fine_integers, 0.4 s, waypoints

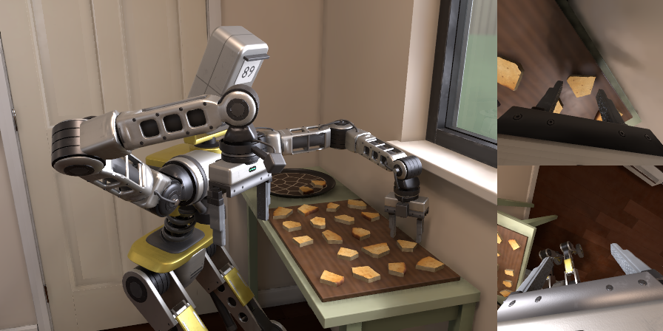R 358 -345 317, 0 0 -100, -13 -99 0, 110. L 519 292 55, 6 5 -100, 99 -11 6, 64. Base. Camera 729 -940 650, -49 82 -31, 86 51 -2
35754,-34496,31737,-31327,1977,40,11000,51899,29239,5458,23380,20893,1253,6366,0,0,0

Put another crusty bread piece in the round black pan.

35766,-34467,31735,-31327,1978,41,11000,51901,29330,3476,23374,20893,1254,6366,5,1,-2
